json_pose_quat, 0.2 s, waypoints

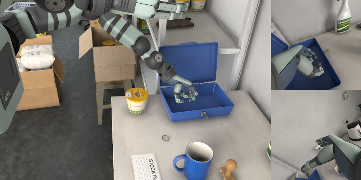R 504 -102 546, 66 75 -9, 73 -66 -17, 81, tips 13 -10 103, 18 89 104, 3 90 105, -11 90 102. L 673 164 65, 11 -55 -83, -98 -20 1, 9, tips 14 -23 90, 15 -53 91, 5 -37 62, -8 -34 55. Camera 402 -621 680, 8 82 -57, 100 -9 1
{"right": {"position": [0.504, -0.102, 0.546], "rotation": [0.327, -0.697, -0.247, -0.588], "gripper": 0.081, "thumb": [0.013, -0.010, 0.103], "index": [0.018, 0.089, 0.104], "middle": [0.003, 0.090, 0.105], "ring": [-0.011, 0.090, 0.102]}, "left": {"position": [0.673, 0.164, 0.065], "rotation": [0.187, 0.743, -0.603, 0.224], "gripper": 0.009, "thumb": [0.014, -0.023, 0.090], "index": [0.015, -0.053, 0.091], "middle": [0.005, -0.037, 0.062], "ring": [-0.008, -0.034, 0.055]}}

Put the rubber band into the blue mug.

{"right": {"position": [0.505, -0.103, 0.546], "rotation": [0.327, -0.696, -0.247, -0.589]}, "left": {"position": [0.660, 0.135, 0.085], "rotation": [0.191, 0.732, -0.605, 0.250], "gripper": 0.007, "thumb": [0.014, -0.024, 0.090], "index": [0.015, -0.052, 0.091], "middle": [0.005, -0.036, 0.062], "ring": [-0.008, -0.034, 0.056]}}
